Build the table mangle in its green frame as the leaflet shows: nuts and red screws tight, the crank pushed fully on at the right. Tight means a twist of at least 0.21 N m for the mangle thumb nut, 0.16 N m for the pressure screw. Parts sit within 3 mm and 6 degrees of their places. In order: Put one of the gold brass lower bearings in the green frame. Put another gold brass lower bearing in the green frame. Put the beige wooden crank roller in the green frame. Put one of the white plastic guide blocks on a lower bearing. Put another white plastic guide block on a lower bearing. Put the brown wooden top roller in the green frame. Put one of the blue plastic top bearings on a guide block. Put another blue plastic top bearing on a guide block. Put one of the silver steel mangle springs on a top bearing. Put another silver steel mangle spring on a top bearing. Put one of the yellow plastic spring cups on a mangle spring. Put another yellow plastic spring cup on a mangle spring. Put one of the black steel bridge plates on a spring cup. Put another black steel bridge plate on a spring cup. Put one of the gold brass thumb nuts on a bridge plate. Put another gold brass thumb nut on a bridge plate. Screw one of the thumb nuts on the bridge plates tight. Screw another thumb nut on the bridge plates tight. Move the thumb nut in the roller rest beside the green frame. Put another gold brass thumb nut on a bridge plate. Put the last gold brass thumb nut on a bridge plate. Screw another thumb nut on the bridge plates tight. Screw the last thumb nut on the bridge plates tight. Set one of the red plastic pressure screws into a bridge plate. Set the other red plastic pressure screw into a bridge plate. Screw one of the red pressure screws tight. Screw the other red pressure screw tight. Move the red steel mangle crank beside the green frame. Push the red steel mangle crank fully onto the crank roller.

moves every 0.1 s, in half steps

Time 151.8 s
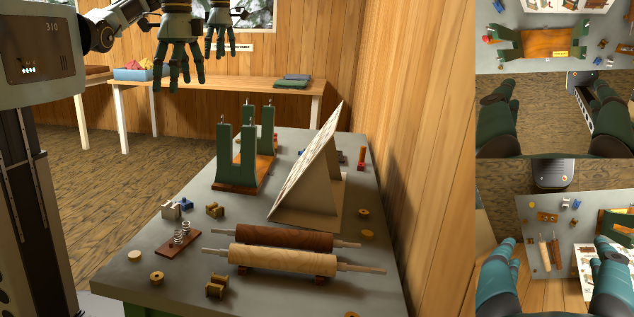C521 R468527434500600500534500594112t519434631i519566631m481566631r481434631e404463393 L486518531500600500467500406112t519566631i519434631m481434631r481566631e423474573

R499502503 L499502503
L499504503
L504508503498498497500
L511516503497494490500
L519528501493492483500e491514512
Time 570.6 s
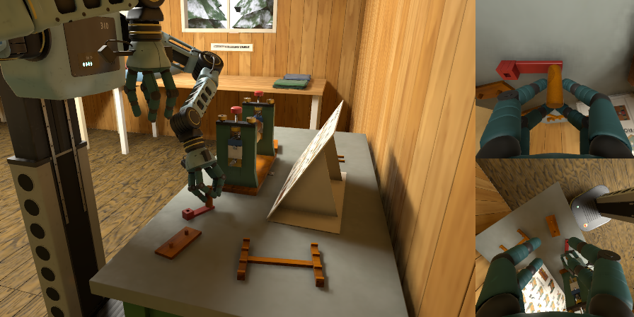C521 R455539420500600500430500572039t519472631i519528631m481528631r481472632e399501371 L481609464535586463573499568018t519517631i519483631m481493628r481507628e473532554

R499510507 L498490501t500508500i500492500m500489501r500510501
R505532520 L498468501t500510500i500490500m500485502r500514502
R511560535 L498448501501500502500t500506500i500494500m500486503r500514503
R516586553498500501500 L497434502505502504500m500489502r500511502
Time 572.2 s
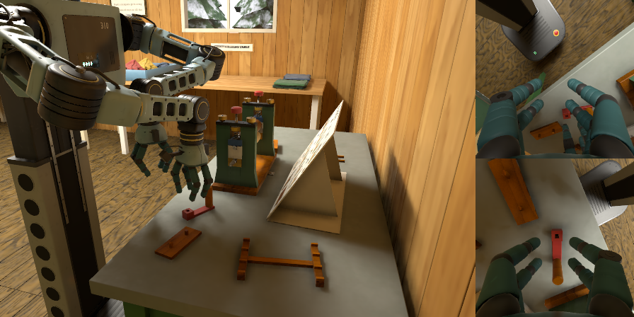C521 R468604456495600496432500573042t519471631i519529631m481529631r481471632e427528397 L438594478501600499584500554036t519526631i519474631m481474631r481525631e475526543

R504576516
R500546504 L498502501
R498520501
hold
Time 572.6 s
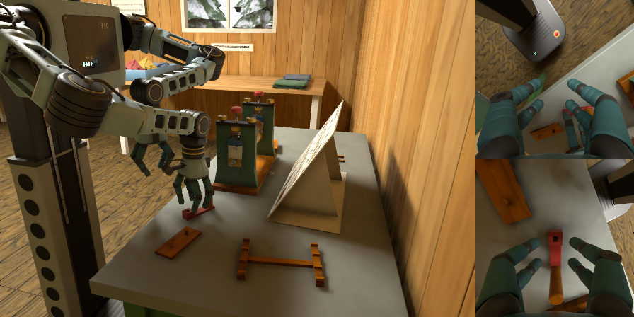C521 R468611457496600496432500573042t519471631i519529631m481529631r481471632e427533401 L438594478500600500584500554036t519526631i519474631m481474631r481525631e475527543

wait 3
L498502501
R501502502 L499504503
hold
hold
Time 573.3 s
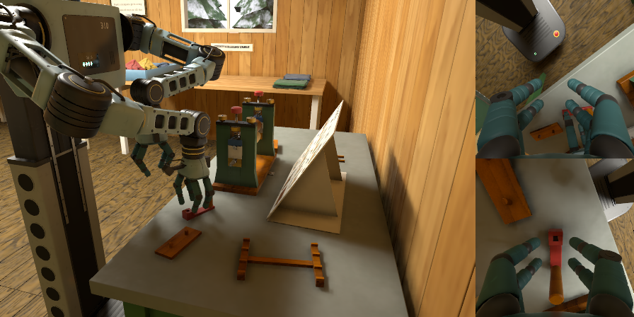C521 R468611457496600497432500573042t519471631i519529631m481529631r481471632e427533401 L438594478500600500584500554036t519526631i519474631m481474631r481525631e475527543

hold
R497518502
R495532503500502500500
R495540503
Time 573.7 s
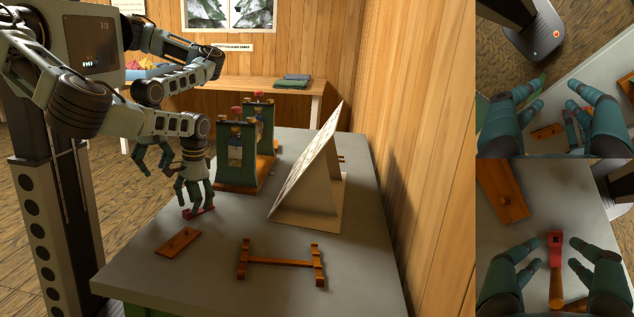C521 R468614457496600496432500573042t519471631i519529631m481529631r481471632e427534402 L438594478500600500584500554036t519526631i519474631m481474631r481525631e475527543

R497536502
R498526501
hold
hold
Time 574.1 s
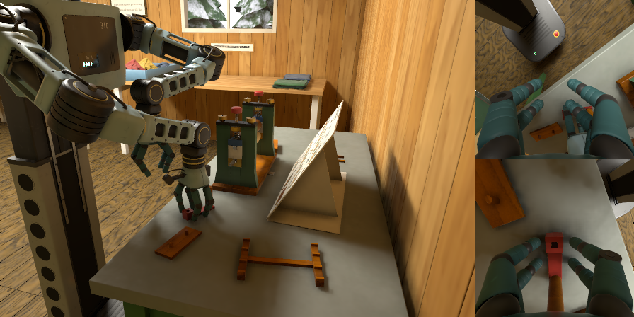C521 R468618458496600496433500574042t519471631i519529631m481529631r481472631e427536403 L438594478500600500584500554036t519526631i519474631m481474631r481525631e475527543

Rr500499500
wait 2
Rt500513500i500488500m500488500r500512500
hold
Rt500513500i500488500m500488500r500512500
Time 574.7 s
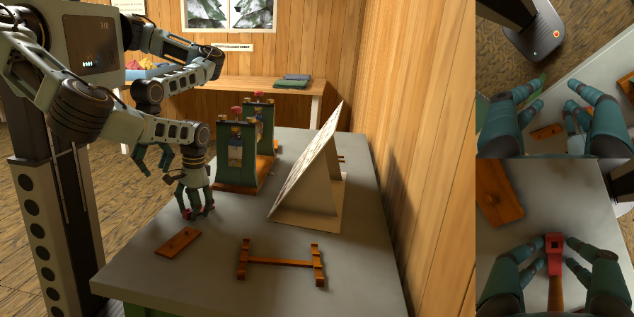C521 R468618458497600497432500574026t519480632i519522631m481523631r481476631e427536403 L438594478500600500584500554036t519526631i519474631m481474631r481525631e475527543

Ri500490500m500489500r500511500
Rt500500499i500501500m500501500r500506500
R497504499t500504498i500497499m500498499r500502499
Rt500515494i500481492m500482492r500518492
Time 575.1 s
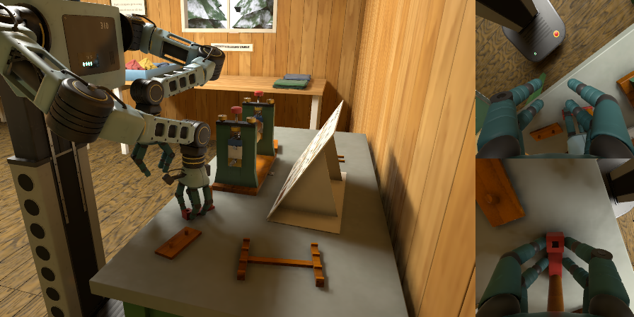C521 R468618458497600497432500574022t519482632i519520632m481519632r481482632e427536403 L438594478500600500584500554036t519526631i519474631m481474631r481525631e475527543

Rt500524489i500466482m500467483r500531483
Rt500531482i500456470m500457471r500541471
Ri500456469
R497490499 L498486501500502500500
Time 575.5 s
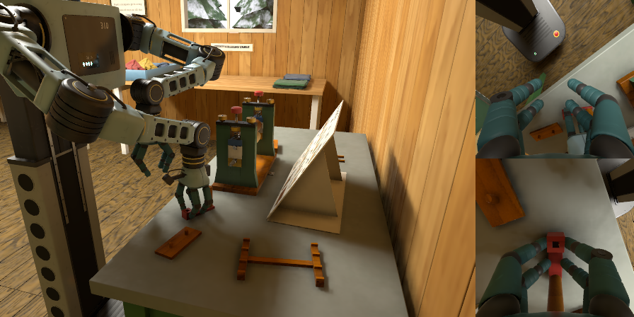C521 R468618458497600497432500574017t519485631i519518631m481511628r481491628e427536403 L438594478500600500584500554036t519526631i519474631m481474631r481525631e475527543

R496468497t500531482i500456468m500468479r500531480 L498460501
R492436493498506501500t500530482i500457470m500465476r500533476 L500426500500504500500
R487404489501516497500 L497398499500506500500
R481394487504524495500e488456450 L497390499500508500500
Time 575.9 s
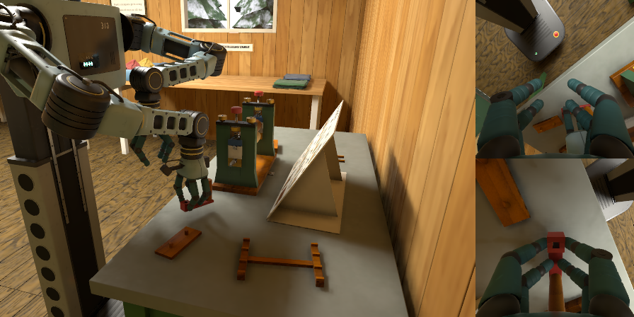C521 R467609457497600497435500576017t518485630i519518631m481512629r481491628e426532399 L438584478500600499585500552036t519526631i519474631m481474631r481525631e477522544

R483398487506526494500t500529484i500458472m500466476r500532477e487456452 L496400500502508499500
R487424489504522495500 L498428501
R492456493 L498460501
hold
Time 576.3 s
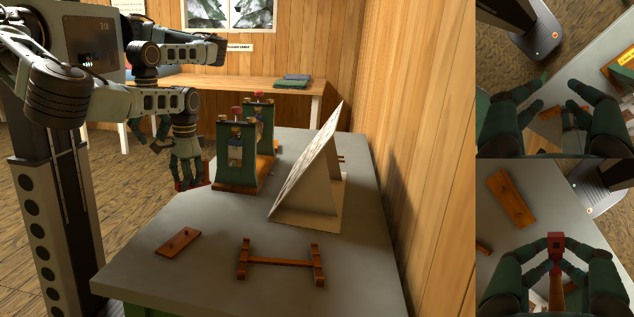C521 R465595455500600500445500584017t518485630i519518631m481512629r481491628e424527392 L438570478500600500587500549036t519526631i519474631m481474631r481525631e478516543

hold
Rt500528485i500459473r500532478
hold
B501501500
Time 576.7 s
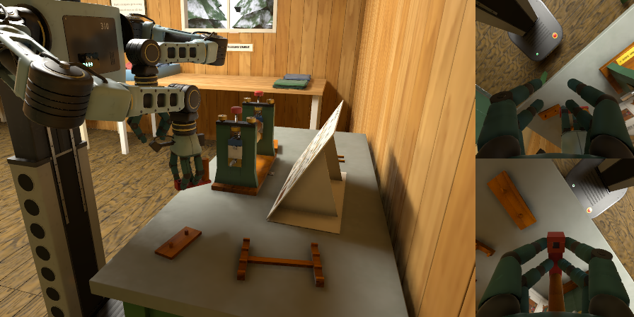C521 R465594455500600500446500584017t518485630i519518631m481512629r481490628e424526392 L438569478500600500587500549036t519526631i519474631m481474631r481525631e478516543

B508506500
B520514501
B531523502
B537528503
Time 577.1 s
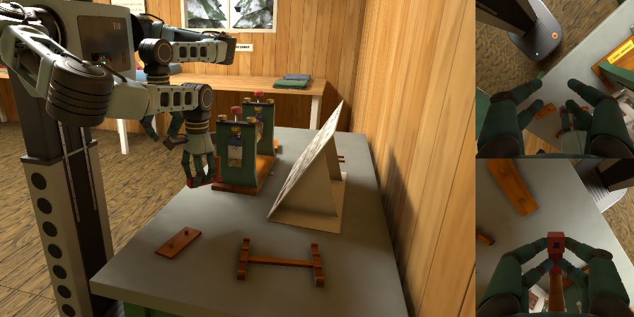C521 R473594457500600500445500584017t518485630i519518631m481512629r481490628e433526395 L446569481501600500587499549036t519526631i519474631m481474631r481525631e486516546

B536527502
R497500502 B528520502
B514510501
hold
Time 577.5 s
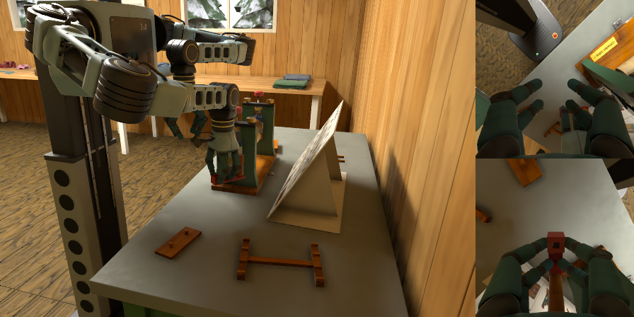C521 R489595464499600500445500584017t518485630i519518631m481512629r481490629e447526400 L462570487500600500587500550036t519526631i519474631m481474631r481525631e500516551

Rt500527485i500460474m500466476
hold
hold
hold
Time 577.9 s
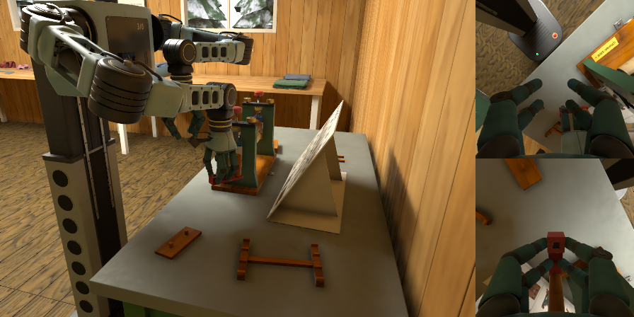C521 R487595463500600500445500584017t518485630i519518631m481512629r481490629e447526400 L460570486500600500587500550036t519526631i519474631m481474631r481525631e500516551

hold
hold
R497498499512520498500
R499498498527542494500
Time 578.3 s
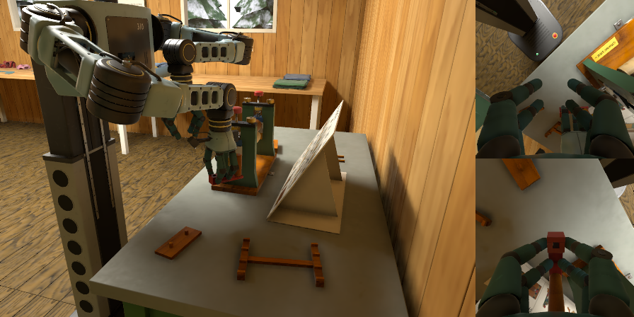C521 R487594463500600503450498586017t518485630i519518631m481512629r481490629e446526400 L460569486500600500587500550036t519526631i519474631m481474631r481525631e500516551

R498498497543566494500
R494498494552580498500
R494498494559586503500
R496500493563586510500
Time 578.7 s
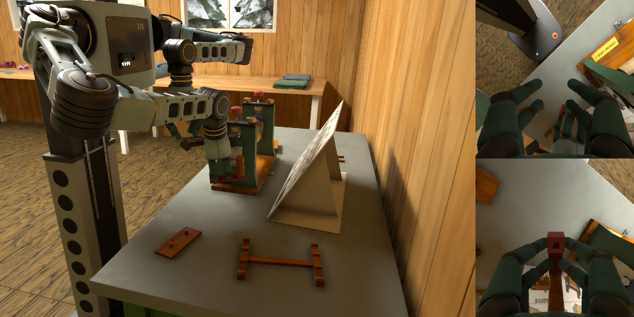C521 R487594463507596526486475596017t518485630i519518631m481512629r481490629e434530391 L460569486500600500587500550036t519526631i519474631m481474631r481525631e500516551

R497500495565584518500
R497500495568582523500
R497500495571578531500
R497500495572574538500t500526486i500460475m500465475r500533476
